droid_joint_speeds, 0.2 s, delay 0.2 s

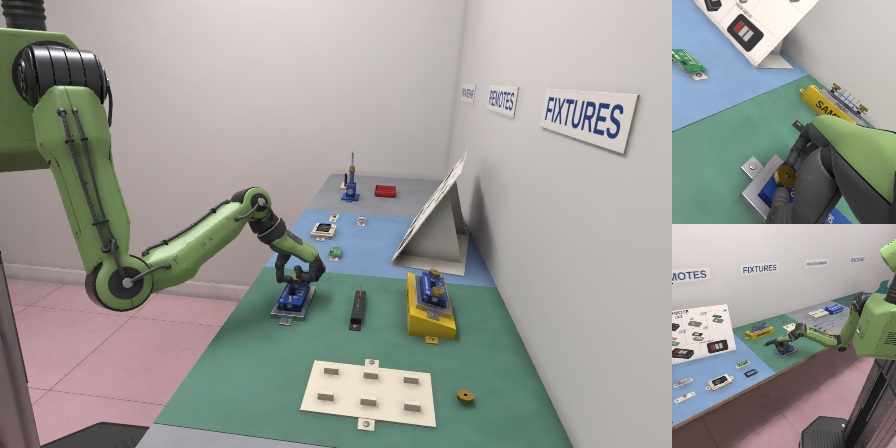R joints -2 20 117 -84 40, 458 -289 26, 2 4 -100, 84 -54 0, 17, tips 17 25 106, 17 69 108, 6 44 74, -10 40 66. Torso joints 710. Base. Camera -71 -1036 475, 61 73 -31, 77 -63 4

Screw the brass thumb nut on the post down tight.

[0.02, -0.03, -0.01, 0.04, -0.61, 0.83, 0.000, 0.000, 0.000, 0.000, 0.000, 0.000, 0.000, 0.000, 0.000, 0.000, 0.000, 0.000, 0.000, 0.000, 0.000, 0.00]
